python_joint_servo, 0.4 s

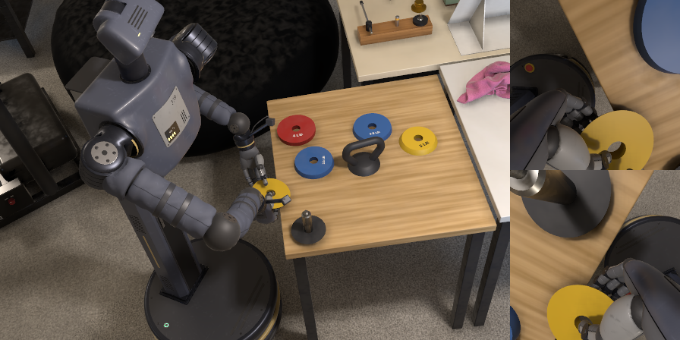R joints 62 0 -131 88 45 -28 -171, 276 153 34, -25 86 -45, 22 -40 -89, 38, tips 15 22 124, 21 77 126, 4 73 126, -12 72 122, -27 74 109. L joints -50 13 3 118 32 -48 125, 221 213 34, 63 -63 -45, 27 -37 89, 35, tips 15 -22 125, 21 -74 126, 5 -70 125, -12 -67 120, -28 -74 109. Torso joints 811. Base. Camera 974 -872 1640, -38 53 -76, 89 44 -14
right.servo_j([1.086, 0.004, -2.285, 1.544, 0.779, -0.484, -2.979])
right.gripper.move(0.038)
right.move_thumb(0.015, 0.022, 0.124)
right.move_index(0.021, 0.077, 0.126)
right.move_middle(0.004, 0.073, 0.126)
right.move_ring(-0.012, 0.072, 0.122)
right.move_little(-0.027, 0.074, 0.109)
left.servo_j([-0.877, 0.223, 0.057, 2.060, 0.556, -0.837, 2.178])
left.gripper.move(0.035)
left.move_thumb(0.015, -0.022, 0.125)
left.move_index(0.021, -0.074, 0.126)
left.move_middle(0.005, -0.070, 0.125)
left.move_ring(-0.012, -0.067, 0.120)
left.move_little(-0.028, -0.074, 0.109)
torso.move(0.811)
base.move(0.000, 0.000, 0.000)

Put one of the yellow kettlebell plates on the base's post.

right.servo_j([1.100, 0.019, -2.269, 1.585, 0.758, -0.507, -2.963])
right.gripper.move(0.022)
right.move_index(0.021, 0.067, 0.124)
right.move_middle(0.004, 0.071, 0.125)
right.move_ring(-0.012, 0.073, 0.122)
right.move_little(-0.027, 0.075, 0.109)
left.servo_j([-0.915, 0.239, 0.038, 2.099, 0.505, -0.788, 2.218])
left.gripper.move(0.020)
left.move_index(0.021, -0.068, 0.125)
left.move_middle(0.004, -0.069, 0.125)
left.move_ring(-0.012, -0.070, 0.121)
